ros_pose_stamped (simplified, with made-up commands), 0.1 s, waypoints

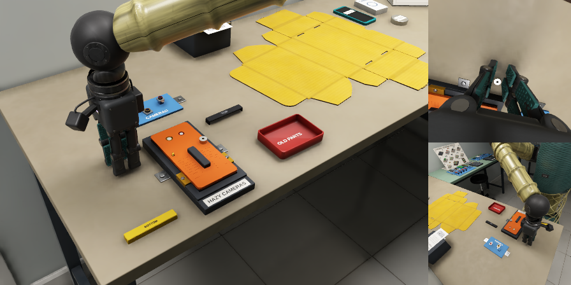R 784 196 20, 0 0 -100, 99 12 0, 21. Base. Camera 205 328 536, 67 -37 -64, -48 -88 1
pose: {position: {x: 0.7842, y: 0.1963, z: 0.0199}, orientation: {x: -0.662, y: -0.750, z: 0.001, w: 0.000}}
gripper: {position: 0.0213}
base: {forward: 0.0000, left: 0.0000, turn_left: 0.000}

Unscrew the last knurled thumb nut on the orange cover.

pose: {position: {x: 0.7837, y: 0.1940, z: 0.0407}, orientation: {x: -0.657, y: -0.754, z: 0.001, w: -0.005}}
base: {forward: -0.0002, left: 0.0000, turn_left: 0.000}
